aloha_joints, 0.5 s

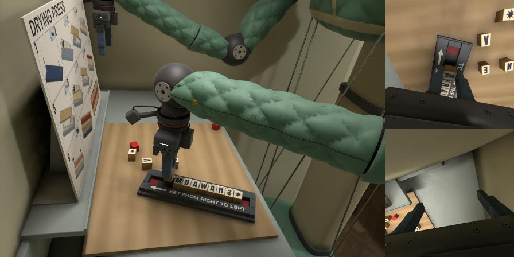R joints 31 -10 -1 85 -9 -116 2, 852 -122 214, 0 0 -100, 0 -100 0, 110. L joints 17 49 -38 107 48 -88 19, 629 363 77, 0 0 -100, -30 -95 0, 25. Torso joints 946. Camera 663 857 487, -13 -85 -51, -99 9 11
[0.292, 0.858, -0.657, 1.864, 0.841, -1.541, 0.338, 0.23, 0.548, -0.180, -0.009, 1.480, -0.164, -2.024, 0.029, 1.00, 0.946]

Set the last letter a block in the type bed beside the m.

[0.276, 0.848, -0.668, 1.835, 0.820, -1.506, 0.327, 0.01, 0.548, -0.180, -0.009, 1.480, -0.164, -2.024, 0.029, 1.00, 0.946]
